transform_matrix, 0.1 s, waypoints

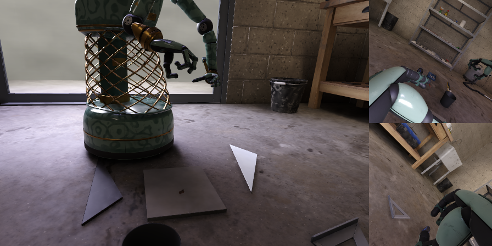R 410 -200 365, 37 0 -93, 92 15 36, 17, tips 14 18 90, 14 60 91, 5 36 62. L 306 112 318, -22 -96 -19, -97 22 -1, 81, tips 13 10 103, 18 -89 104, 3 -89 105. Camera 739 -711 419, -51 81 -29, 84 54 4
right matrix: -0.138 0.920 0.367 0.410 0.989 0.148 0.002 -0.200 -0.052 0.363 -0.930 0.365; gripper: 0.017; thumb: 0.014 0.018 0.090; index: 0.014 0.060 0.091; middle: 0.005 0.036 0.062
left matrix: -0.049 -0.975 -0.217 0.306 -0.188 0.222 -0.957 0.112 0.981 -0.006 -0.194 0.318; gripper: 0.081; thumb: 0.013 0.010 0.103; index: 0.018 -0.089 0.104; middle: 0.003 -0.089 0.105

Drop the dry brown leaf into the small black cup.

right matrix: -0.359 0.918 0.168 0.414 0.933 0.351 0.073 -0.197 0.008 0.183 -0.983 0.341; gripper: 0.018; middle: 0.005 0.037 0.062
left matrix: -0.050 -0.975 -0.216 0.306 -0.189 0.222 -0.957 0.112 0.981 -0.007 -0.195 0.318
